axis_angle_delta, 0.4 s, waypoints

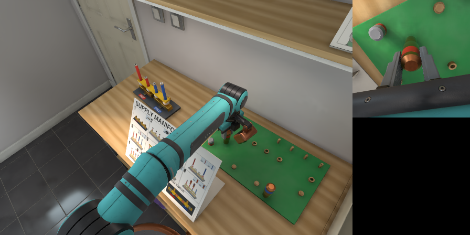R 678 119 80, 0 0 -100, 100 -8 0, 29. Base. Camera 269 -177 833, 32 54 -78, 76 -64 -13

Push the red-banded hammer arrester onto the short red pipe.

position: -1.4 2.5 4.8; rotation: -0.64 -0.19 0.74 0.6; gripper: 2.1
base: 0.0 0.0 0.0
